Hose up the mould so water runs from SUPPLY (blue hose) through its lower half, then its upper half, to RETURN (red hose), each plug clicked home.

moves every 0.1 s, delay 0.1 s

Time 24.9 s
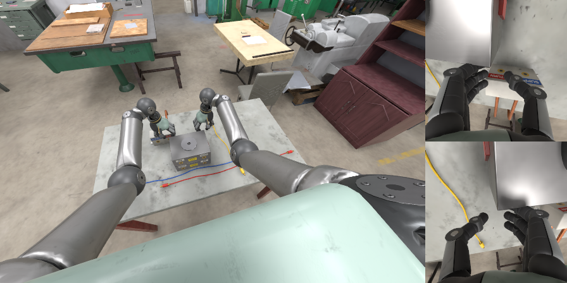C556 R486665384487599498405487473028t500476645i523522647m500522646r477522646e528607304 L435665370512599506405513471028t500524645i523479646m500478647r477478647e436606278

Ri500506500
L504498490
R502497488i500503500 Li500499500
Ri500503500
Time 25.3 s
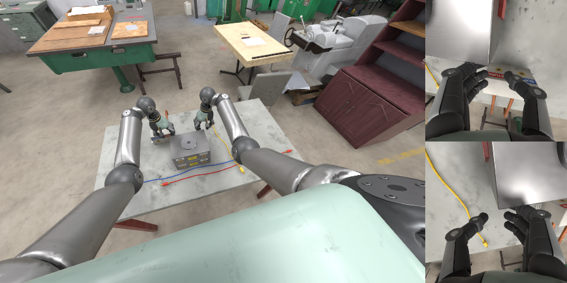C555 R486665388487599499403487477028t500476645i523526647m500522646r477522646e529606309 L434664373511599507406513468028t500524645i523475647m500478647r477478647e433605282

R502495491502495501500t500501500i500500499 L503496491501505499500i500500499
R502493495503495501500t500500501i500497499 L501494494502504500500
R508488498506496502500t500500501i500495499 L493489494506503501500i500501499
R517480501510496504500t500499500 L484481492511503502500
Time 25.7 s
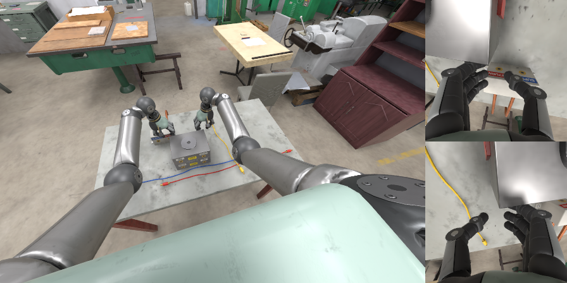C555 R486664389486599502404487475028t500476645i523526647m500522646r477522646e529606310 L433663374511599509405513470028t500524645i523475646m500478647r477478647e432604283

R527478504512497505500t500500499i500494499 L475479489513503503500i500503500
R534479508513498505500 L467479488514502503500i500504500
R533483508511498504500 L467482490512501502500i500503500
R526487508508499503500i500500501 L473488493508501502500
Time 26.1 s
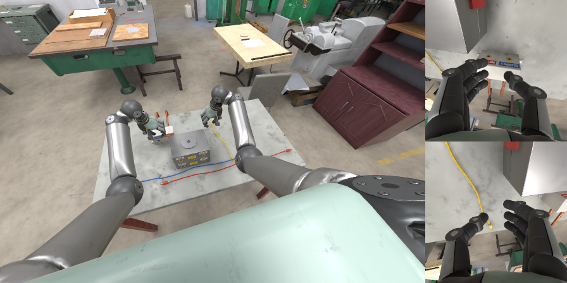C555 R497655395480596519405486471028t500476645i523521646m500522646r477522646e531613308 L420654373507596528404514475028t500524645i523477646m500478647r477478647e431612279

R517492506505500502500 L482493496504500502500
R507497502 L493497498
Ri500501500 L499498498501500500500
hold
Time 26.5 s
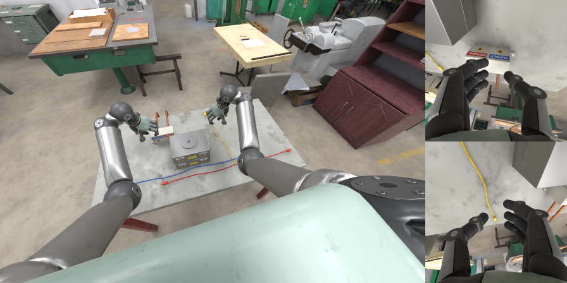C555 R503653397477594525406485469028t500476644i523522647m500522646r477522646e534615306 L414652371505594533404514476028t500524645i523478646m500478647r477478647e430615276

hold
Lt500503501i500495502m500497501r500494502
Lt500517505i500474504m500483504r500479504
Lt500533505i500448499m500465504r500449499
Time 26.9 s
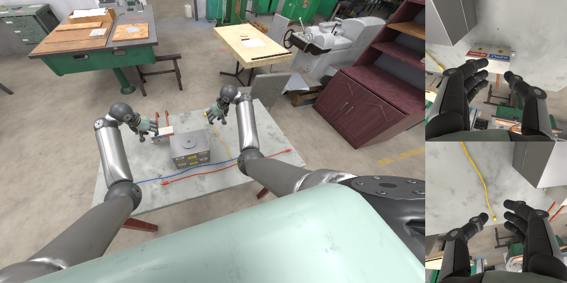C555 R503653397477594525406485469028t500476644i523522647m500522646r477522646e533615306 L414652371506594534404514476030t500525645i523476647m500477647r477476648e430615276

Lt500546500i500437489m500455500r500436489
Li500448484m500462496r500446484
Li500470486
Lt500514496i500487491r500487491
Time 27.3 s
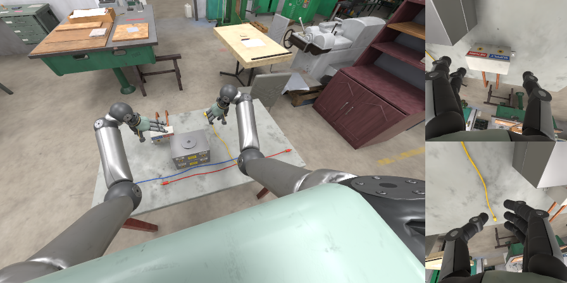C555 R503653397477594525406486470028t500476644i523522647m500522646r477522646e534615306 L414652371506594534404514476121t500568648i523408638m500429648r477409638e430615276

Li500489492r500489491
hold
Rt500497502i500505501m500503502r500506502 Li500494496r500495496
Rt500483505i500521504m500517504r500526504 Li500497498r500497498
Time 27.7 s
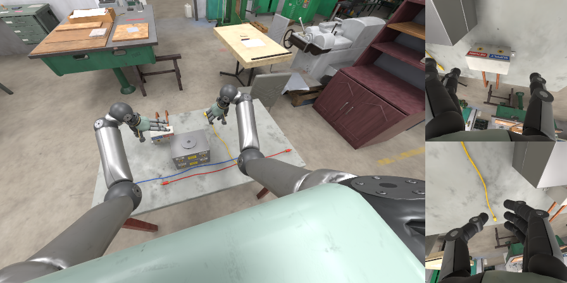C555 R503653397477594525406485470028t500476644i523522647m500522646r477522646e534615306 L414652371506594534404514476126t500575645i523399630m500426647r477399630e430615276

Rt500467505i500551499m500535504r500551499
Rt500455500i500564490m500545499r500563489
Rt500463497i500554484m500538496r500552484
hold
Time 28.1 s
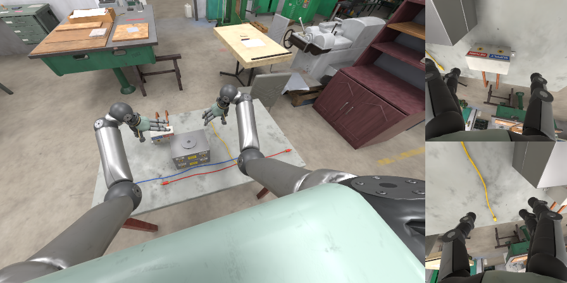C555 R503653397477594525406486470097t500444650i523576646m500559650r477576646e533615306 L414652371506594534404514476126t500576645i523397629m500426647r477397629e430615276

Rt500486496i500514491r500514491
Ri500512491m500503499r500511492
hold
Rt500498499
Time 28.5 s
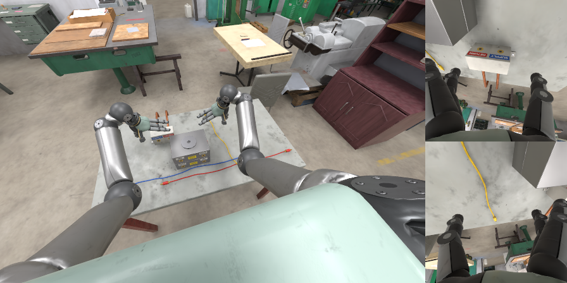C555 R503653397477594525406485470126t500427646i523599632m500574647r477599632e534615306 L414652371506594534404514476126t500576645i523398630m500426647r477397629e430615276

R501495498500501499500t500503500m500496500 L500495498500498500500t500496500m500504500
R502490497500504499500t500507500m500493500 L499491497499496500500t500492500m500507500
R504488495500508499500t500510500m500490500 L497490493499492500500t500490500m500510500
R508492491499512499500t500511499m500490499e495507489 L495493487499488501500t500490499m500510499
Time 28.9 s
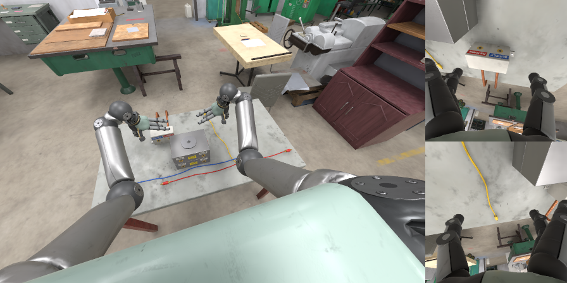C555 R504650397479594526404486474121t500430646i523603629m500568647r477602629e532615306 L414650371504594533405514471121t500570646i523398630m500431647r477397629e431615276

R512498487499514499500t500509499m500489499e500511486 L492498482498486501500t500491499m500511499
R514504484499516499500t500507500m500489500 L490503478498484501500t500492500m500511500
R516507484499517498500t500506500m500489500 L488508477498483501500t500493500m500511500
R517510484498518498500t500506500m500489500 L486511475497482500500t500494500m500511500
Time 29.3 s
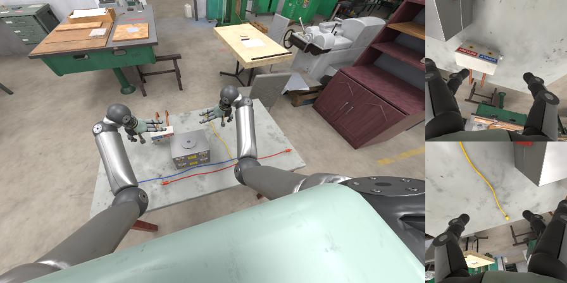C555 R509651392487595528401488496098t500440645i523603629m500555646r477602629e531619299 L409650363496595530414512450098t500560645i523398630m500444646r477397629e435618272

R516511484498518499500t500507500m500488498 L486511475497482500500t500493500m500512498
R516512484498518499500t500507500m500488493 L485512474498482500500t500493499m500512493
R517511484498518499500t500508500m500488489 L485512474498482500500t500492500m500512489
R516511484498518499500t500509499m500489486 L485512473497483500500t500491499m500511486
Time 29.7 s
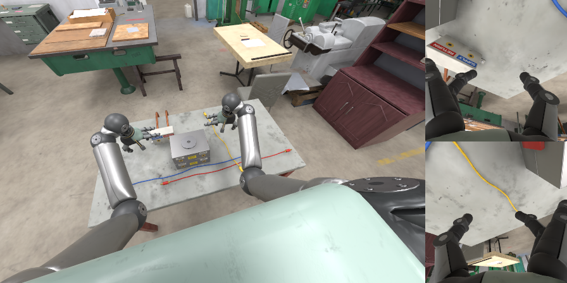C555 R517656385497596527403490524076t500447645i523603629m500540643r477602629e536625292 L403656352488596525431510428076t500553645i523398630m500460643r477397629e434624264

R518513483498518499500t500509496m500490490 L483513471497483500500t500491497m500510490
R520515481497518499500t500509493m500490494 L480514469498482499500t500491493m500510494
R521516479497517499500t500509490m500490498 L479515467498482499500t500491490m500510498
R523518476498518500500t500510488m500495500 L476518462498482499500t500490488m500505500
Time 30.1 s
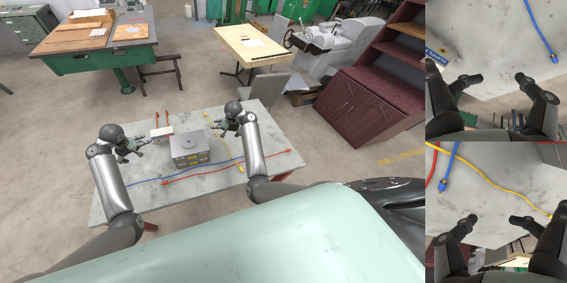C555 R525662378506597523413493549053t500457641i523603629m500528631r477602629e541629286 L395662340483597517452507412053t500543642i523398630m500472631r477397629e432629255

R523517476498518500500t500510489m500496500 L475518462498482499500t500490489m500504500
R521516478498518500500t500509493 L477517464498483499500t500490493m500502500
R519515482498518500500t500508497 L478515468498483499500t500492497
R517513484497518500500t500507499 L481513472498482499500t500493499
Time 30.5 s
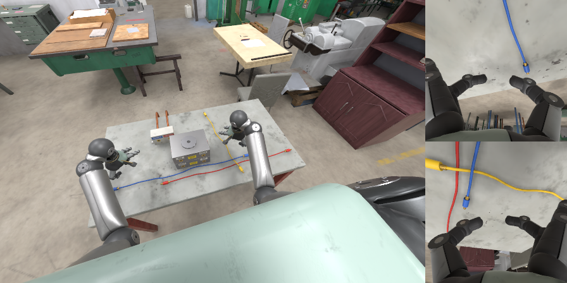C555 R535670368512598518430495571036t500469629i523603629m500523631r477602629e547633278 L384670324481598509478505403036t500531629i523398630m500477631r477397629e430633245

R514512486497517500500t500506500 L484512477498482499500t500494500
R514513487497518500500t500505500i500499500m500497499r500499501 L486512479498482498500t500495500i500501500m500503499r500501501
R513513489498517501500t500507499i500497502m500492497r500496503 L488512481498483498500t500493498i500502502m500508497r500504503
R511514490498515501500t500501500i500500499m500499500r500500499 L489513484499485499500t500499500i500499499m500500501r500500499
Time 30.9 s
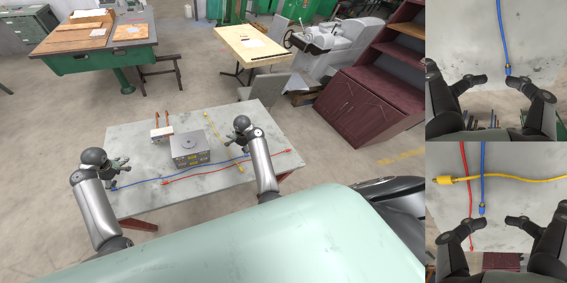C555 R542677362515598510455498589026t500476629i523601630m500520630r477601630e552635273 L376677313483599500508501400026t500524629i523400632m500480630r477398630e427634238

R508516492498513501500i500502499m500502501r500501499 L491515487499487499500i500496496m500498501r500499499
R506517494499511501500 L494518490499489499500i500497497
R504516496500508500500 L497516494499492499500i500497497
R503513498500505500500 L499513497500495499500
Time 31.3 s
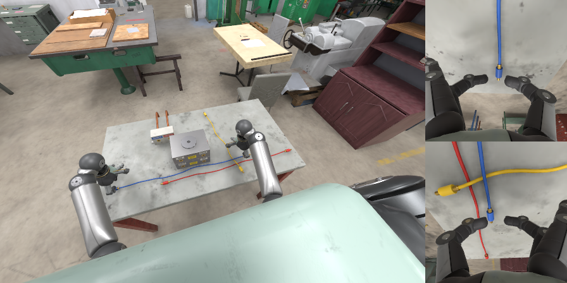C555 R544683359515599505469500595027t500477629i523603629m500521631r477603629e554635271 L373683309484599496524500403027t500524629i523400631m500479631r477397629e424634236

R501508499 L500507499
hold
R501500499500500500500
R501499499
hold
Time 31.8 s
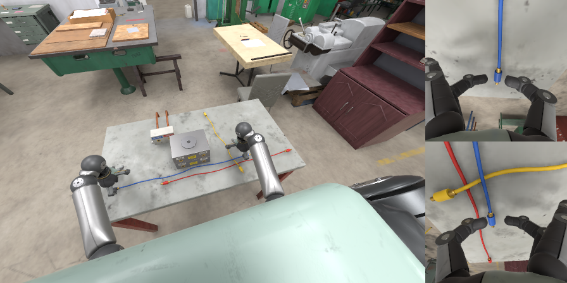C555 R545686359516599505472500596028t500476629i523603629m500522631r477603629e556635271 L373686309485599495527500404028t500524629i523400631m500478631r477397629e423634235

R500499499
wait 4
R500499500 L500500500
R499500501 L500500501
hold
L500499500
